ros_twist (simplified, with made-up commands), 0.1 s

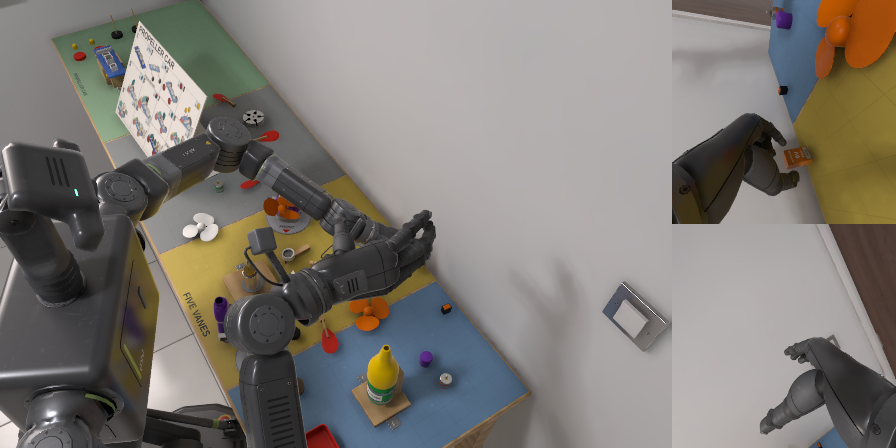R 456 -5 575, 37 90 -24, 92 -31 23, 96, tips 15 -12 123, 21 106 124, 4 106 125, -13 107 122, -28 104 102. L 601 319 48, 56 44 -71, -62 79 0, 27, tips 15 -18 124, 15 -76 125, 6 -44 74, -10 -40 66, -21 -39 60. Base. Camera 345 -496 1168, 6 64 -77, 100 -10 0

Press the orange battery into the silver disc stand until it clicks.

right_twist: {linear: {x: 0.000, y: 0.000, z: 0.000}, angular: {x: 0.00, y: 0.00, z: 0.00}}
right_gripper: {position: 0.096}
right_thumb: {thumb_x: 0.000, thumb_y: 0.000, thumb_z: 0.000}
right_index: {index_x: 0.000, index_y: 0.000, index_z: 0.000}
right_middle: {middle_x: 0.000, middle_y: 0.000, middle_z: 0.000}
right_ring: {ring_x: 0.000, ring_y: 0.000, ring_z: 0.000}
right_little: {little_x: 0.000, little_y: 0.000, little_z: 0.000}
left_twist: {linear: {x: 0.000, y: 0.000, z: 0.000}, angular: {x: 0.00, y: 0.00, z: 0.00}}
left_gripper: {position: 0.027}
left_thumb: {thumb_x: 0.000, thumb_y: 0.000, thumb_z: 0.000}
left_index: {index_x: 0.000, index_y: 0.000, index_z: 0.000}
left_middle: {middle_x: 0.000, middle_y: 0.000, middle_z: 0.000}
left_ring: {ring_x: 0.000, ring_y: 0.000, ring_z: 0.000}
left_little: {little_x: 0.000, little_y: 0.000, little_z: 0.000}
cmd_vel: {linear: {x: 0.000, y: 0.000}, angular: {z: 0.00}}
